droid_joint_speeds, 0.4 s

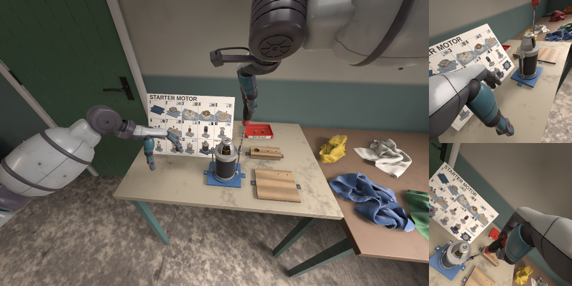R joints 143 39 -104 124 69 -80 78, 646 -58 367, 9 -14 -99, 99 13 7, 12, tips 15 37 152, 24 81 155, 9 56 78. L joints 49 56 -22 115 80 -70 5, 617 242 127, -18 -25 -95, -81 58 1, 111, tips 21 8 153, 34 -123 155, 9 -124 154. Torso joints 466. Base. Camera 204 4 611, 73 7 -68, 9 -100 0

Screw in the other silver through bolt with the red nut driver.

[0.20, -0.63, -0.32, -0.55, 0.88, -0.91, 1.78, 1.00, 0.000, 0.000, 0.000, 0.000, 0.000, 0.000, 0.000, 0.000, 0.000, 0.01, 0.00, -0.01, 0.02, -0.02, -0.01, 0.02, 0.07, 0.000, 0.000, 0.000, 0.000, 0.000, 0.000, 0.000, 0.000, 0.000, 0.000, 0.000, 0.000, 0.000]
